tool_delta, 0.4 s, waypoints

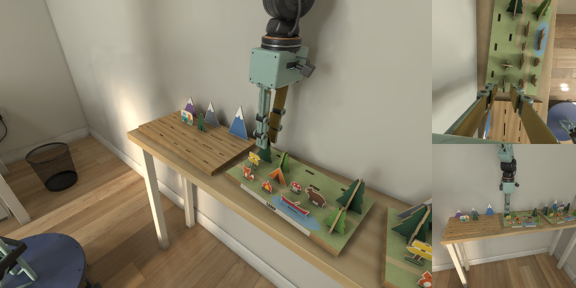R 150 325 544, 0 100 0, -75 0 -66, 36. Camera 1184, 0 54 84, 100 0 0

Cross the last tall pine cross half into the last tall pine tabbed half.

R481503415499500486506
